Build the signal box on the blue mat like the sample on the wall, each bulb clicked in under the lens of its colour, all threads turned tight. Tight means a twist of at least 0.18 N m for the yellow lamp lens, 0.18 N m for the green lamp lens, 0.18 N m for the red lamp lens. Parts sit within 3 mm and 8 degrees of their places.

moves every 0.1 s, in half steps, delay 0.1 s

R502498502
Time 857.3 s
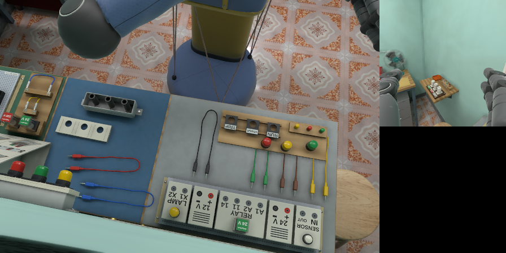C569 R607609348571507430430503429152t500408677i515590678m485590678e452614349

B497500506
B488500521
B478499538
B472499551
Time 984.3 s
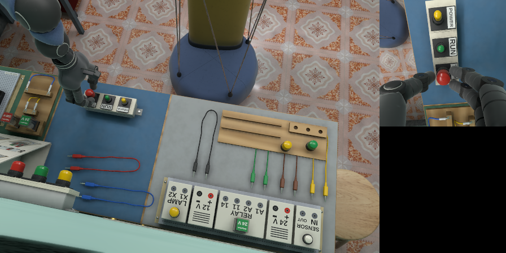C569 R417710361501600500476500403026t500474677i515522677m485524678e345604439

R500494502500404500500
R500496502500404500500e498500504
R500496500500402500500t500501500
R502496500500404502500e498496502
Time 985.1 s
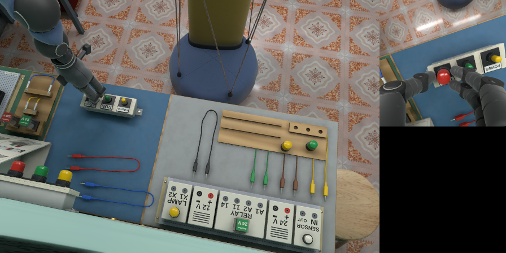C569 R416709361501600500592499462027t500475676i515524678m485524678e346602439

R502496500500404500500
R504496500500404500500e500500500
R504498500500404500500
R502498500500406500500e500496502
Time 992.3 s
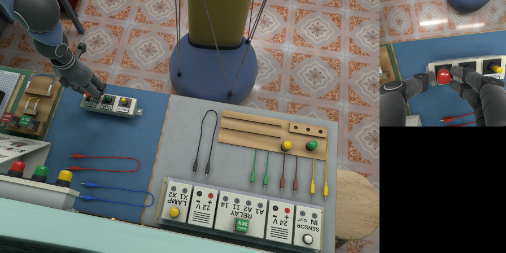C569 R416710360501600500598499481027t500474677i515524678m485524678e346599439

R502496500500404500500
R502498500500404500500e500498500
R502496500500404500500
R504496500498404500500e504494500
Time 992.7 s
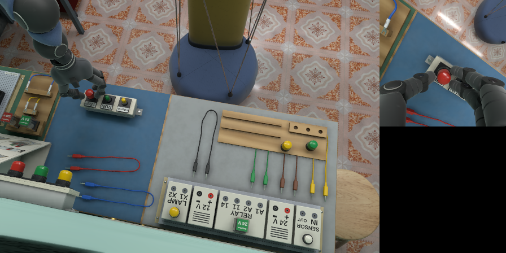C569 R416710360501600500587499550027t500474677i515524678m485524678e347598439

R504498502498404500500
R504496502500404502500
R504496502500404502500e502496498
R504496500500404500500
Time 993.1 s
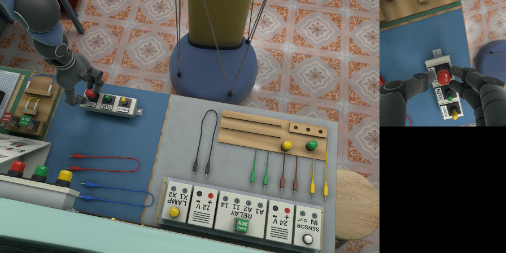C569 R416709360500600500532500595027t500474677i515524678m485524678e347596438

R502496502500404500500e500494504
R502498502500402500500
R504496502500404500500
R504496502500404500500e500498502
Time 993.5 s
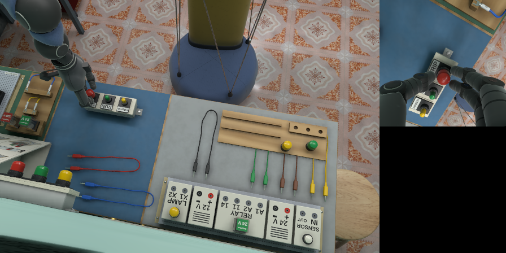C569 R417709360500600500462500592027t500474677i515524678m485524678e348595438

R504498504500404500500
R504496504500404500500e498496504
R502496504500404500500
R502496504500404500500e500494504
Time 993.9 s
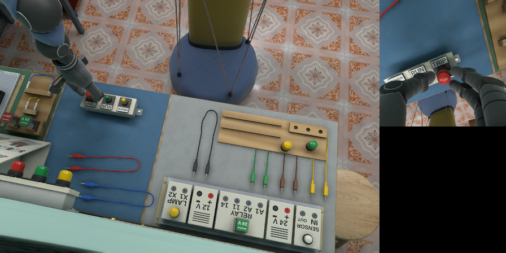C569 R417709360500600500415500553027t500474677i515524678m485524678e348594438

R502498504500404500500t500506500i500495500m500495500
R502496502500404500500e500498502
R502498502500408500500t500506500i500495500m500495500
R502498504500428500500t500501499i500495500m500495500e500498502
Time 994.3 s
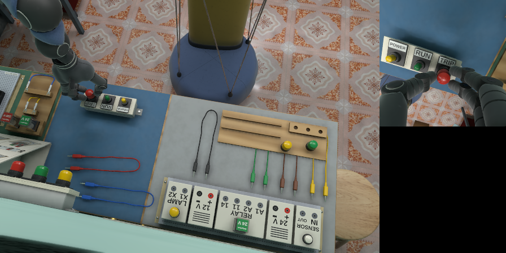C569 R417709360500600500401500485020t500478677i515521678m485521678e349592438

R500498504500462500500i500495500m500499500
R500498502500520500500t500504499i500499500m500499500
R502498500500570500500t500509497i500497498m500497498e496510500
R502498500500592500500t500514496i500494497m500493497
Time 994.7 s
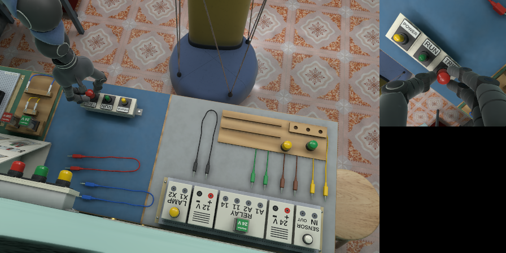C569 R417710361501600500408500460018t500478677i515518679m485519678e349592438

R502498500500598500500t500515495i500492497m500492497e496510500
R502496500498600500500
R500496500498602502500t500513495i500492497e496510502
R500496500500600500500m500492497
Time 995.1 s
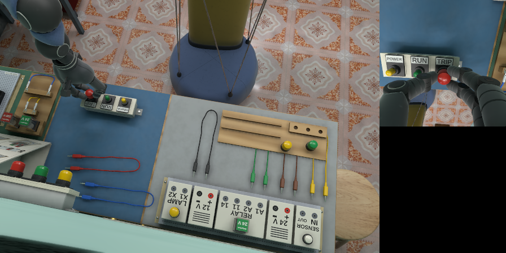C569 R417710360501600500404501529015t500480677i515518678m485518678e348593438

R500496500500600500500e496510500
R498496500500600500500
R500496502500600500500e496510502
R500496502500600500500
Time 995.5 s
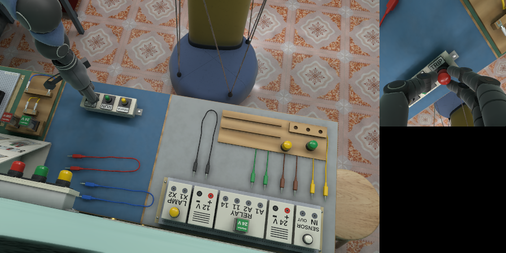C569 R417710360501600500449501586015t500480677i515518678m485518678e348595438

R500496502500600500500e496510502
R500496502500600500500
R500496502500598502500
R500496502500600502500e496510500
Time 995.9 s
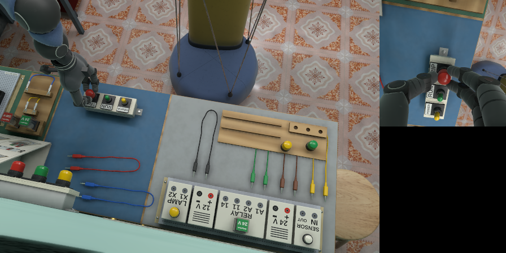C569 R416710360501600500520500598015t500480677i515518678m485518678e347597438

R500496504500598500500
R500496504500596500500e494508506
R500498504500596500500
R502496504500596500500e496506504
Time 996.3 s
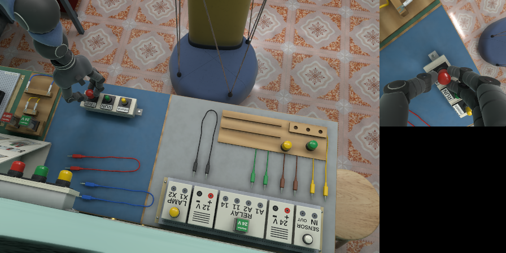C569 R416710360501600500580500560015t500480677i515518678m485518678e347598439

R502496504500596500500
R502496504500594500500
R504496502500594500500e496510502
R504496502500596500500
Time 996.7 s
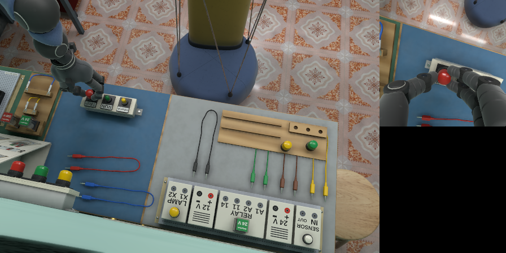C569 R416710361501600500600499494015t500480677i515518678m485518678e346600439

R504496502500596500500e498508500
R504496502500594500500
R504496502500594500500e496504504
R504496502500596500500
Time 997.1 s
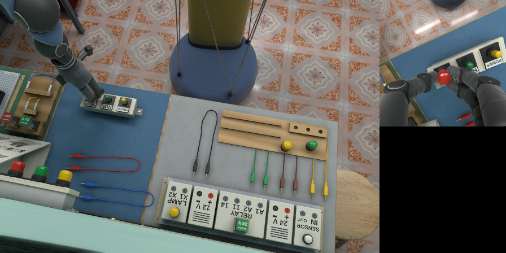C569 R416710361501600500566499425015t500480677i515518678m485518678e346601439

R504496502500596500500
R504496500500596500500e498508500
R504496500498596500500
R504496500498594502500
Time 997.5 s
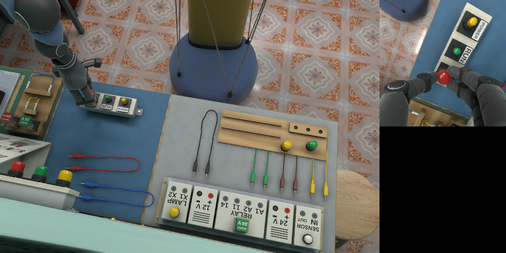C569 R417710361501600500501500400015t500480677i515518678m485518678e345602439

R502496500500574500500t500506498i500496499m500496499e498504502
R502496500500538500500t500501500i500500501m500499500
R502494500500512500500t500499500i500502500m500502500
Rt500498500i500503500m500503500
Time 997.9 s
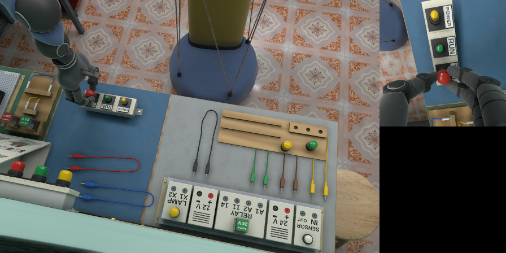C569 R417710361501600500460500408016t500479677i515518678m485518678e346602438

Rt500497499i500504499m500504499
Rt500497500i500504500m500504500
Rt500497499m500502500
R502496502500478500500
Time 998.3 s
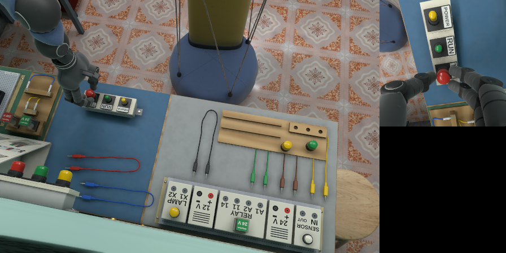C569 R417710361501600500459500409024t500475677i515522678m485522677e346602438

R500498502500440500500m500501500
R500498502500414500500t500501500i500501500
R500498502500406500500t500501500e498498504
R502496502500404500500
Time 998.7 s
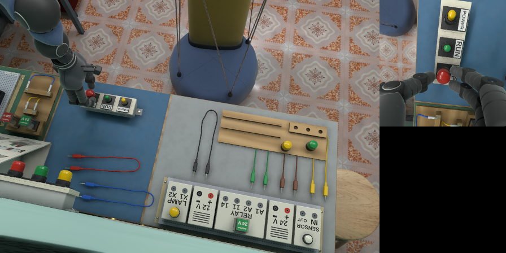C569 R416710361501600500504500400026t500474676i515523678m485523678e346602439

R502496502498404500500e500496504
R500498502500404500500
R500496500500404500500
R500498500500404502500e500500500
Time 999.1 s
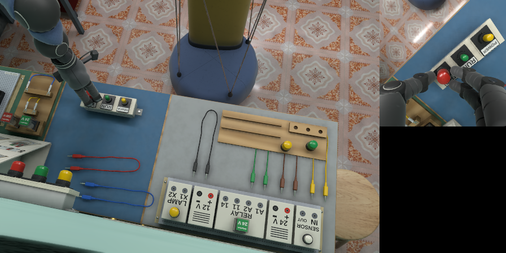C569 R416710361501600500568499427026t500475676i515524678m485524678e346601439

R500498500500402502500
R502496500500402500500e500492504
R502496500500404500500
R502496502500404500500
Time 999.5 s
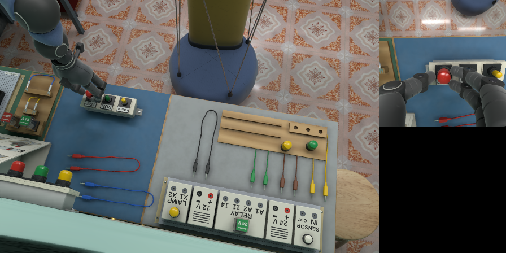C569 R416710360501600500598499481026t500475676i515524678m485524678e346600439

R504498500500404500500e498500502
R502498500500404500500
R504496500500404500500e502494500
R504496502500404500500
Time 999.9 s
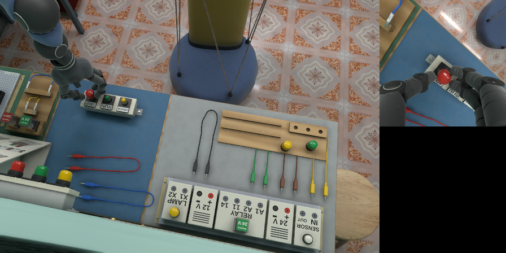C569 R416710360501600500582499558026t500475676i515524678m485524678e347598438

R504496500498404500500e502492502
R502498502498402500500
R504496502500402500500
R504496502500404500500e502496500
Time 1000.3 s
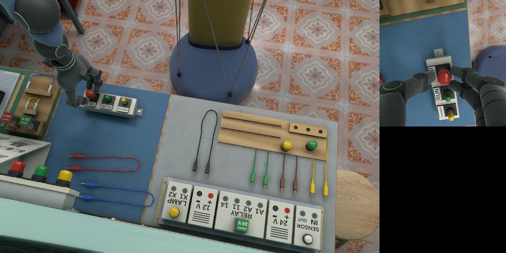C569 R416710360501600499532500595026t500475676i515524678m485524678e347596438

R504496500500404500500
R504496502500404500500
R502498504500402500500e500498502
R502498504498402500500
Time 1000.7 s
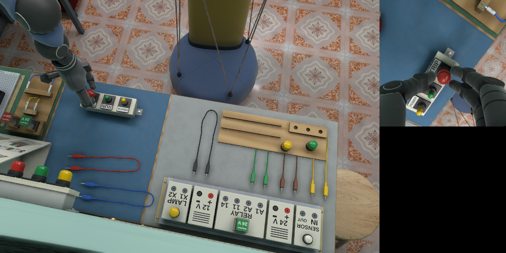C569 R417710360501600500463500593026t500475676i515524678m485524678e348595438

R504496502498404500500
R502496504500406500500e500496502
R502496504500404500500
R502496504500402500500t500502500i500498500m500499500e502494502
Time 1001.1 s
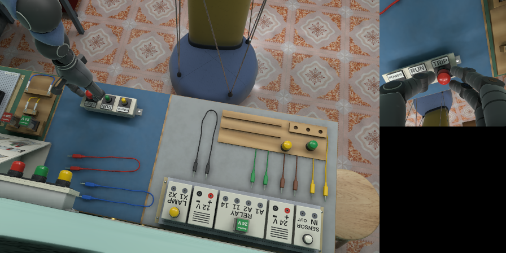C569 R417710360501600500407501537026t500475676i515524678m485524678e348593438

R502498504500404500500t500504500i500495500m500496500
R502498502500404500500t500504500e500496502
R502498502500418500500t500504500i500495500m500496500
R502498502500440500500t500499500i500495500m500496500
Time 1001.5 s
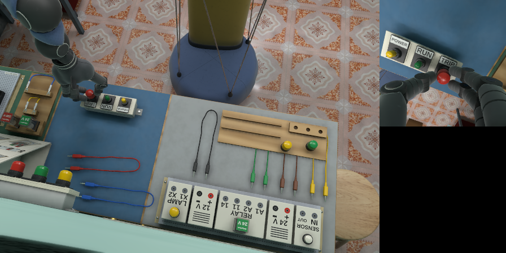C569 R417710360501600500403501476021t500477677i515520678m485521678e349592438

R502498502500490500500i500495500m500496501
R502498502500548500500t500502499i500499499m500501500e498506502
R502498502500586500500t500507498i500497498m500498499
R502496502500598502500t500512496i500494497m500494497e496510500
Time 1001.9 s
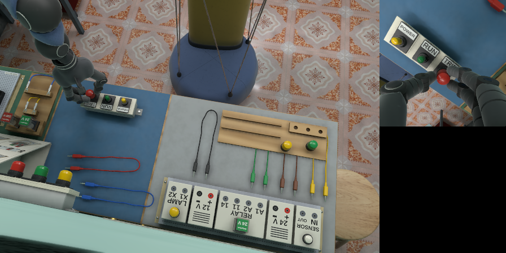C569 R417710360501600500403501475018t500477676i515517678m485519678e349592438

R502496502500600502500t500512496i500492497m500491497
R502496500498600500500e496508502
R500496500498598500500
R500496502500600500500
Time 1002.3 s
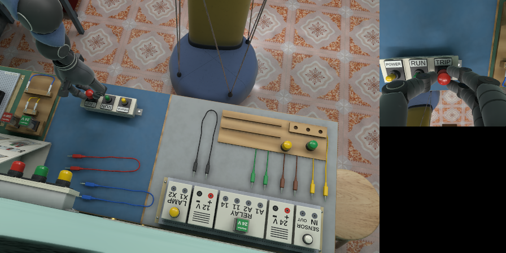C569 R417710360501600500408501538015t500479676i515517677m485518678e348593438

R500496500500600500500e496512500
R500496500500600500500
R502496502500600500500e496510502
R500496502500600500500
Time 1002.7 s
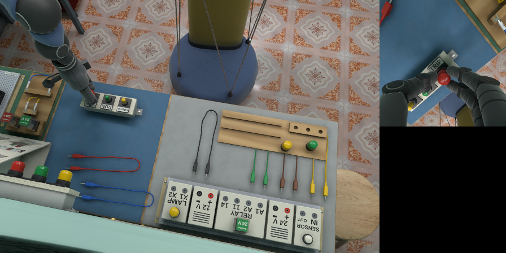C569 R417710360501600500457501590015t500479676i515516677m485518678e348595438

R500496502500600502500e496510500
R502496502500598502500
R502496502500600500500e496508502
R500496502500600500500
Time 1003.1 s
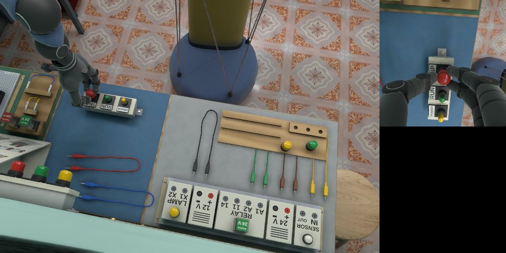C569 R416710360500600500528500596015t500479676i515517677m485518678e347597438

R500496502500598500500
R502496502500594500500e496512502
R502496502500594500500
R502496502498596500500e498504504
